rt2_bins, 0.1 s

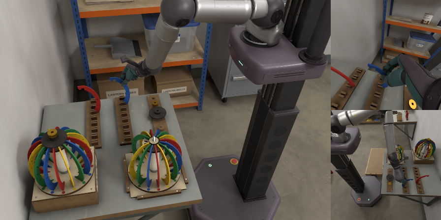R 553 -204 141, 50 -7 -86, -4 -100 6, 0, tips 15 40 124, 24 54 125, 7 54 125, -10 38 59, -21 41 55. Base. Camera 593 923 991, -15 -72 -67, -98 19 1

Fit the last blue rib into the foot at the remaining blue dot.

0 128 128 132 128 128 128 255 128 128 128 128 128 128 128 128 128 128 128 128 128 128 128 128 128 128
